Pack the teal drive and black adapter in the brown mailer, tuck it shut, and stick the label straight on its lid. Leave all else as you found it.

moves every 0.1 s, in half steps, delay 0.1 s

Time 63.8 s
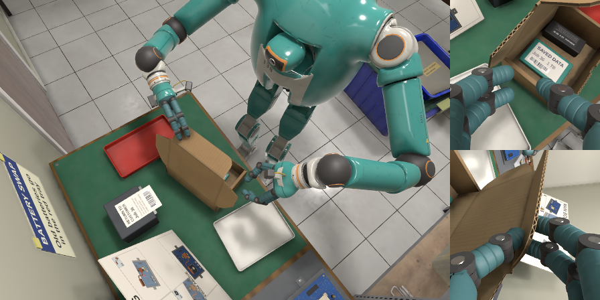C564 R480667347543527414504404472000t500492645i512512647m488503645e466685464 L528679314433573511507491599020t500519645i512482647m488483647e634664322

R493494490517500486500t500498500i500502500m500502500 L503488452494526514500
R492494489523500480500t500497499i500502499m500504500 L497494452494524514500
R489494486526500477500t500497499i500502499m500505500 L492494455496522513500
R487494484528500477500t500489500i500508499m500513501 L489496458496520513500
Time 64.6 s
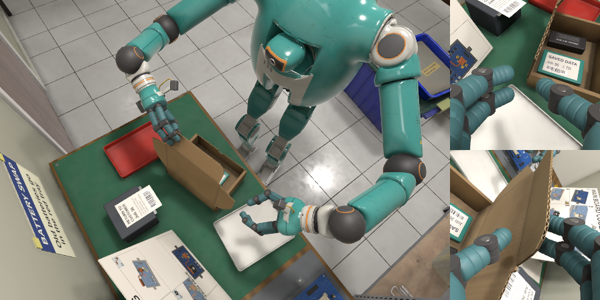C564 R475664343552540424476421443026t500479645i512524647m488518646e461675454 L526676298427562529536500593020t500519645i512482647m488483647e627663321

R452498522524508476500i500497500
R455498522524510476500t500502500m500499500
R459498521523514477500i500496500
R466500520523516480500t500502500i500496500
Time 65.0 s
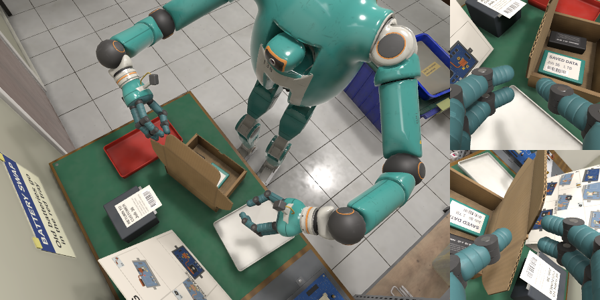C564 R465663348554543428459439432024t500479645i512522646m488519646e457670454 L526676297427562529537500593020t500519645i512482647m488483647e627663321

R470502521524520482500t500502500i500499500m500499500
R473502521524522482500t500506498i500497499m500495499
R476506521523522483500t500501500i500499500m500499500
R479508518523522483500t500499500i500498500m500501500
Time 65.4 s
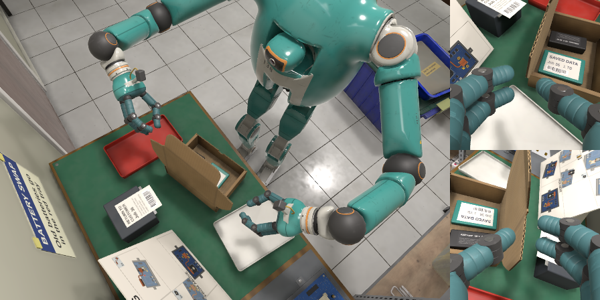C564 R459664352550548428441458431017t500483645i512519646m488516646e455667457 L526676297427562529537500593020t500519645i512482647m488483647e627663321

R482512515523522483500t500497501
R483518514523522483500
R484522513523522483500
R487526513523522483500
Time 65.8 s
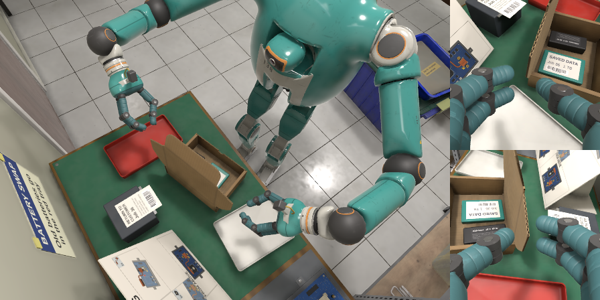C564 R454667356545554429426478436020t500481645i512518646m488518646e454665461 L526676297427562529537500593020t500519645i512482647m488483647e627663321

R489526511521522485500
R490526507520520486500
R493520504516516490500
R496514504510510493500
